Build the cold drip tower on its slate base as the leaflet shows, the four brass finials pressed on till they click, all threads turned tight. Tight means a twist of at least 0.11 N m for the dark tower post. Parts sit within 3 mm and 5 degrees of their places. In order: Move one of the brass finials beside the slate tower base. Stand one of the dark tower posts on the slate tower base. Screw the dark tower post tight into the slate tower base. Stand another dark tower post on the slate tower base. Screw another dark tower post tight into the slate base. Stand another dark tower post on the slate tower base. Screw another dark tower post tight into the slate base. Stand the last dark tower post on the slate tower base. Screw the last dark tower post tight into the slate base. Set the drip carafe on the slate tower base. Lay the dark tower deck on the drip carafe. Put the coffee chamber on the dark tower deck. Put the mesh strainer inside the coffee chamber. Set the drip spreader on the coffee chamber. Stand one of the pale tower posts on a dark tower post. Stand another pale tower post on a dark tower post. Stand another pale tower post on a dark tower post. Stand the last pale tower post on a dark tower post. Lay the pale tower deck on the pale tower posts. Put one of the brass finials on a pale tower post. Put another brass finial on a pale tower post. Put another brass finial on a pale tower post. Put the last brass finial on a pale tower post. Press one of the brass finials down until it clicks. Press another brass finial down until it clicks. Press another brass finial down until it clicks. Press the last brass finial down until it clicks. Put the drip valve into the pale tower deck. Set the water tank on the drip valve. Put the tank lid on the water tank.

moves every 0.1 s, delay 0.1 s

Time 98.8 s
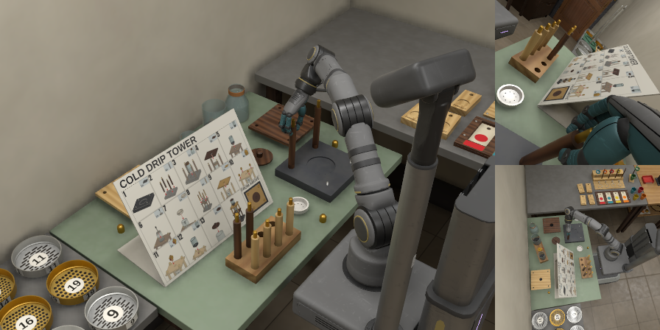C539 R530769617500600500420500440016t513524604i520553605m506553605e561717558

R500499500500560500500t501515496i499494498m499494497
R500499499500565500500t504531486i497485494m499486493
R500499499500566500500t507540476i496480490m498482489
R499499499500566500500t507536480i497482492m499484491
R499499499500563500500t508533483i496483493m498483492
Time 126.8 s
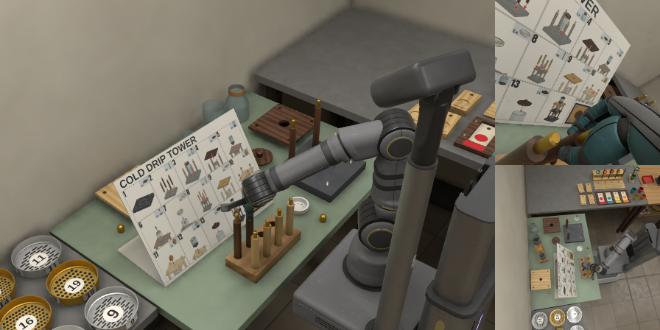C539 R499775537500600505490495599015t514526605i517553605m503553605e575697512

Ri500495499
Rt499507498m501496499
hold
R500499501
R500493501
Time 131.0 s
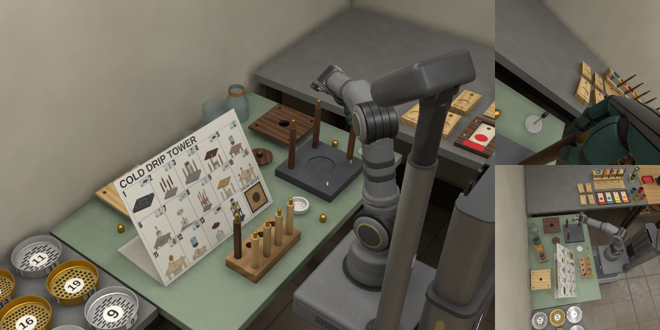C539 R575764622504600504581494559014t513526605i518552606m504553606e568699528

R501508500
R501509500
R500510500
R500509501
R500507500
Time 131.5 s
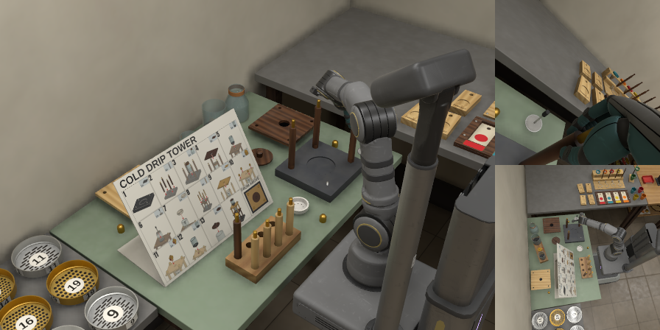C539 R575767622506600504581492558014t513526605i518552606m504553606e567699529

hold
Rt499500500i499500500m499499500
Rm498498499
Ri499499499m498497499
Rm499496498
R501500500498505504500t500502499i500497498m500495497
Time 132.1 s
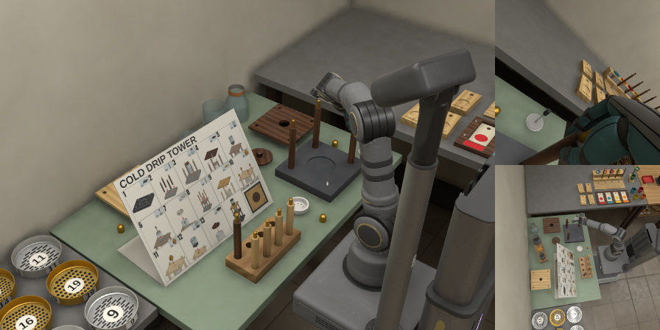C539 R575769622506600505581492558015t512526605i517553606m502553606e566700529

R502500500496513507500i500496499m502495498
R502500500496528507500
R501500500498541504500
R500500500499550501500
R499500500500552500500
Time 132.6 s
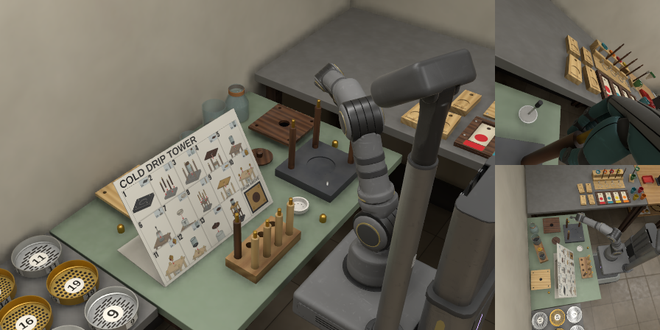C539 R576769622499600500596501526015t512525604i518552605m504551605e561702535

R499500500499553500500
R499500500500553500500
R499500500499553500500
R499500500499549500500
R498500500499534500500
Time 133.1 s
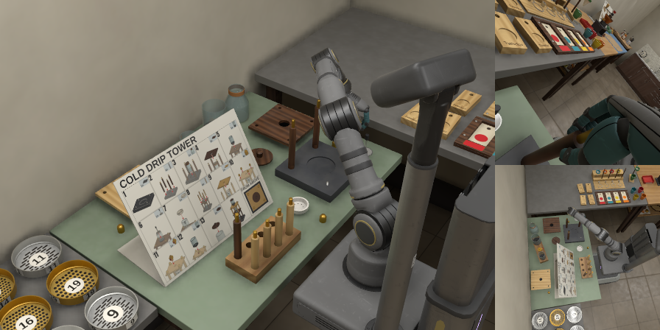C539 R576769622499600500585501448015t512525604i518552605m504551605e552715553

hold
hold
R499499500500500500500t500502500i500499500m500501501
Rt501504500m499502501
Rt500503500
R500500500500498500500t500501500i500499500m500499500
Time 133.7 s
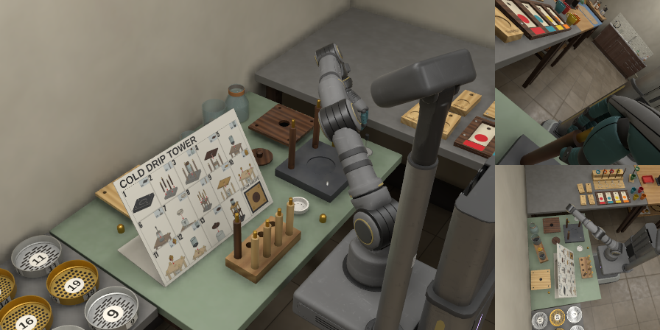C539 R576769622500600500572500430015t512526605i518554606m503553606e554722560

R500500499500493500500t500499500i500499500m501499499
R500500499500475500500t500498499i500500499m501500499
R500499500500455500500t500497499i499502499m500502499
R500499500500440500500t500497500i499503500m500503500
R500499500500435500500t500496500i499504500m500503500
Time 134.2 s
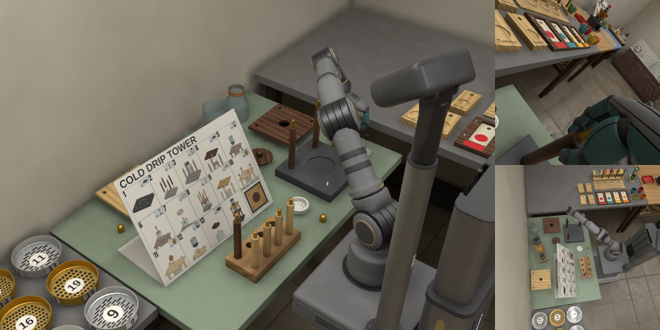C539 R576769622500600500591500458018t512523604i518555605m504553605e552717554

R500500500501434500500i501502500m500503500
R500500500501434500500i502502500m501503500
R499500500501434500500
R499500500500434500500
R499500500500436500500i501500500m501501500
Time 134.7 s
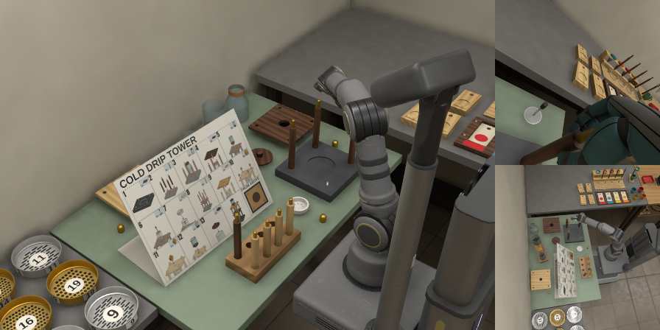C539 R576769622500600500584500555025t512520604i519558605m504558605e563701532

R499500500500439501500
R500500500500445501500
R500499501501451501500
R501499501501455500500t501500500
R501500501501457500500
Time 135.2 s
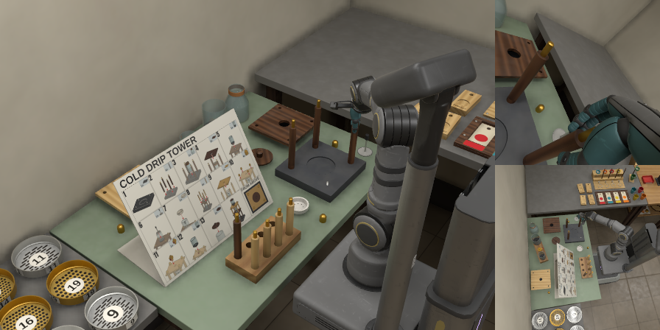C539 R576769621499600499513501599026t512520604i520558605m505558605e577697521

R500500501500456499500
R499499501500456500500
R498498502501450500500
R499498502501443501500
R499499502502436501500
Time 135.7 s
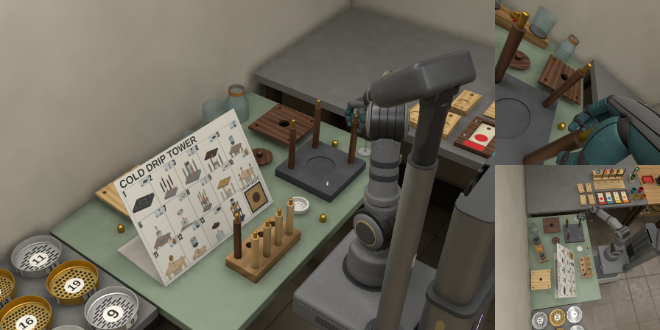C539 R576769621501600499447501585026t513520604i520558605m505558605e574698527

R499500502501434501500
R499501501500433501500
R499501500500434501500
R500501499499450501500
R500500499500472501500
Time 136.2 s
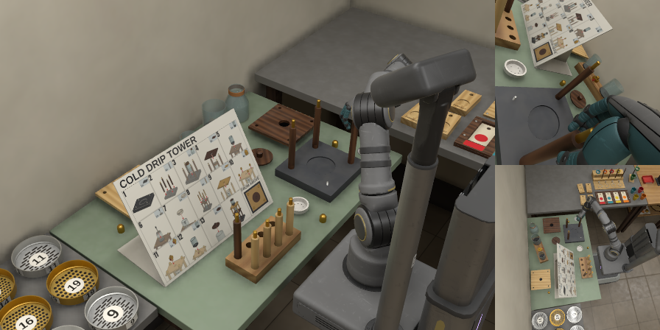C539 R576769622500600500400500501026t513520604i520558605m505558605e571709552

hold
R499499499500498500500
hold
Ri500499500
R499500500500501500500t500504500i500495500m500496500
R500500501500502499500
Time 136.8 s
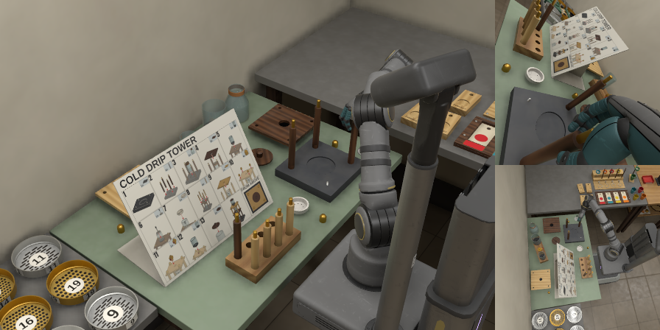C539 R576769621500600500401500486025t513520604i520558605m505558605e572713557

R500499501500503499500t500504500i500495500m500496500
R500499501500504499500t500504500i500496500m500496500
R499499500500518500500e494491488
R499500500500539500500t500501500m500499500
R499500500500556500500t501516495i499492497m500494497
